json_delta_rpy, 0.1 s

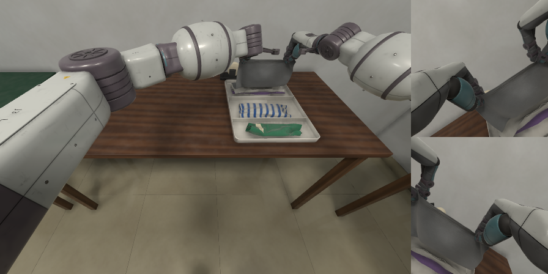R 1012 -388 1007, 50 6 -87, 86 9 50, 0, tips 21 49 154, 25 65 155, 6 61 155. L 1009 -184 1007, 50 -5 -87, -86 9 -50, 0, tips 20 -47 153, 31 -62 155, 6 -60 154. Base. Head 0 49. Camera 233 0 1322, 66 0 -75, 0 -100 0

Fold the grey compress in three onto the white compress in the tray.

{"right": {"position": {"x": -0.2, "y": 0.0, "z": -4.7}}, "left": {"position": {"x": -0.2, "y": 0.0, "z": -4.6}}}
